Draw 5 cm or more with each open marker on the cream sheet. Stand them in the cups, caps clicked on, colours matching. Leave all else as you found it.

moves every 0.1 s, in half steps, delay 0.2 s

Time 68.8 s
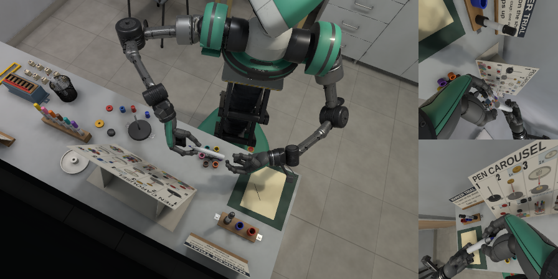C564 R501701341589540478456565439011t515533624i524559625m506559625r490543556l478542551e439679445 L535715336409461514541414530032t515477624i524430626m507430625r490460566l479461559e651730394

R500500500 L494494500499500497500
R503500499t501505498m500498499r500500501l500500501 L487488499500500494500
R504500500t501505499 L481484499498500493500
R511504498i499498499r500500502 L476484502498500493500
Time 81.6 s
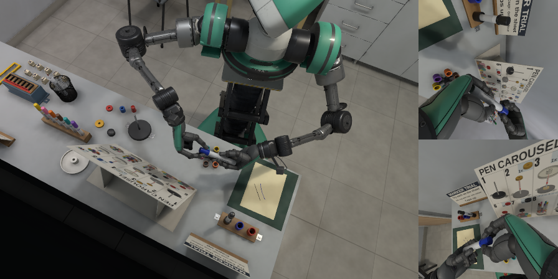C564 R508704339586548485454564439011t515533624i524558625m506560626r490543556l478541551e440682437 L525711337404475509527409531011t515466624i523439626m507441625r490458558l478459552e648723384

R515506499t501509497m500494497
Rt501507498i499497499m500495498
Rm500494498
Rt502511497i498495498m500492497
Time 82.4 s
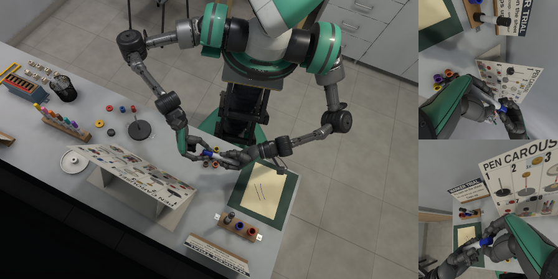C564 R510705338587548488456565439011t515533624i524558625m506560625r490543556l478541551e441683434 L525711337404475509527409531011t515466624i524439625m507442625r490458558l478459552e648723384

Rm500491496 L488492504t502483494i498510497m499508497r500499499l500499499
L481490506t502482494i498511497m500508497
L476486506m500507497
R510504502t501512496i499494498m500493497 L474484507t502484494m500506497r500500499
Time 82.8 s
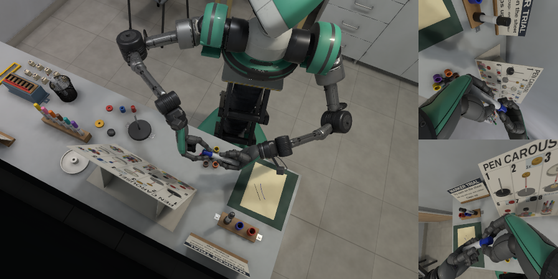C564 R510705338587548488455565439011t515534624i524558625m505560626r490543556l478541551e441683434 L525711337404475509527409531009t515465624i524439625m506442624r490458558l478459552e648723384

Ri499495498 L474484507t502486495i498508497m500505497
Ri498494498 L474486507i499506498m500505498
Rt502516495i498492498m499491498 L476486506t502487496m500504498
Rt502521492i497490496m499489496 Lt502486495i499507498m500505498
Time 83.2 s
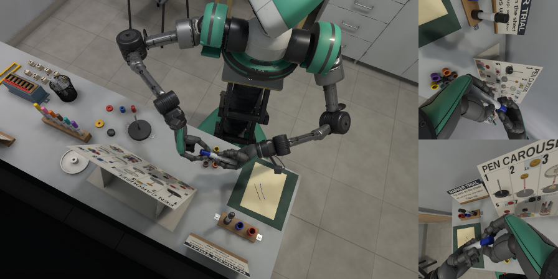C564 R509705338587548487455565439010t515533624i524558625m506559624r490543556l478541551e441683434 L523710337403475508526409531009t515465624i524440625m506443624r490457556l478458551e646723383

R523506502501496498500t503523491i497489495m499488496 Lt502485495
Rt503522492i498490496 Li498508498m500506498
Rt503523491i498489496 Lt502484495
Rt503524491m500487496
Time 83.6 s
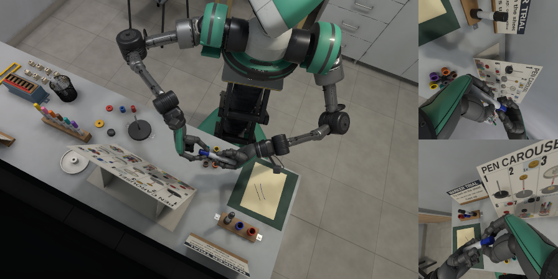C564 R509705337587548487455565439010t515533623i523557625m505559623r490543556l478541551e441683434 L522710337403475508526409531009t515465623i524439625m506442624r490457556l478458551e645723383

L480488507t502485495
Rt503522492m501488497 L477486509t502487496i499507498m500505498
Lt502488496
Rt502520493i498491497m501489497 L476486508t501489497i499506498m500504499
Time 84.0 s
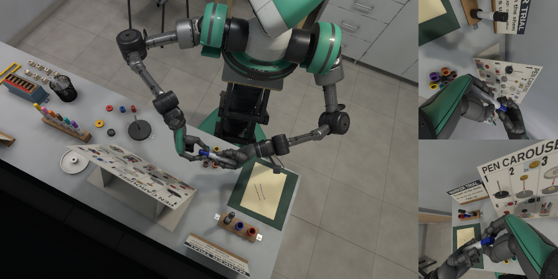C564 R509705337587548487455565438009t515534623i524557625m505559623r490543556l478541551e441683434 L522710337403475508526409531009t515465624i524439625m506442624r490457556l478458551e645723383

Rt502519493m500490497
Rt502518494i498491497 L477486509t501490497
R526508504t502517495i498492497m499491498 Li499505498
Lt501491497m500503498
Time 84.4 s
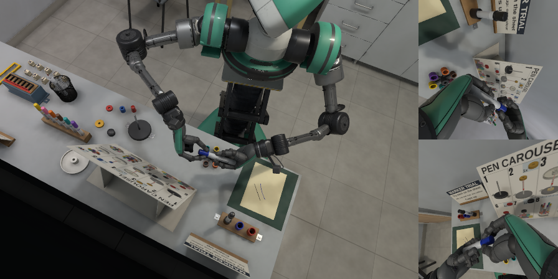C564 R508705337586549487455565439010t515533623i524557625m506559623r490543556l478541551e441683434 L521709337403476508526409531009t515465624i524439625m506442625r490457556l478458551e644723383

Rm500491498
L483488506m500503499
L491492507t501492498i499504499
L500498504t501493498m500502499
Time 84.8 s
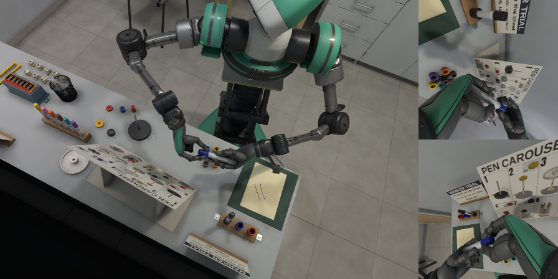C564 R508705337587548487455564438010t515533624i524557625m506559623r490543556l478541551e441682434 L521709337403476508526409531009t515465623i524439625m506442624r490457556l478458551e644723382

L512502502m500502499
L519506501t501494498
Rt501516494 L523510500i499504499
Rt501514495i498493498m500492497 L524512498t501494499
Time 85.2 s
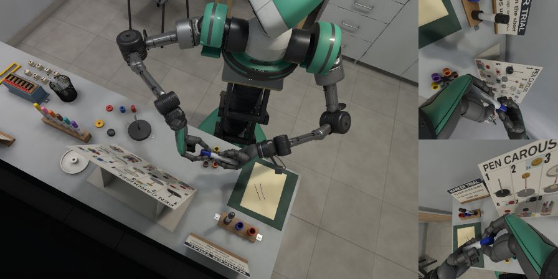C564 R510705338587548488456565438010t515533624i524557625m506559624r490543556l478541551e441683434 L524710337404475509527409531010t515465624i524438625m506442624r490457556l478458551e646723384

Rt501512496i498494498 L527512497
Rt501511497i499495498m500493497 L525512497
Rt500510497 L520510497
Rm500494498 L514506497
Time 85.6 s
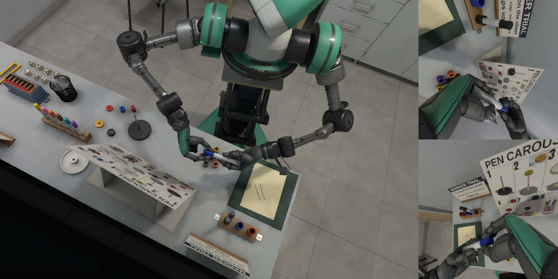C564 R512706338587548489456565438011t515533624i524558625m506559625r490543556l478541551e441683433 L528712337404474509527409531011t515466624i524438625m506442624r490457556l478458551e650723386

Rt500509497i499496499
hold
Lt501493498i499505499m500500501r500500501
hold
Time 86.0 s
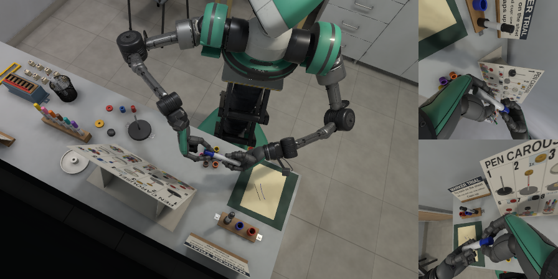C564 R512706338587548489456565438012t516532624i524558625m506559625r490543556l478541551e441683433 L530713337404474509527409531010t514466624i524438626m506443624r490457556l478458551e652723387

Lt501495498i499504499
Lt500498499i500501499m500500499r500500499
Lt500501500i500499500
L502502501t500501500m500499499
L502502501t501502500i500498500m500497500
L509504499t501503500i500497499m500497500
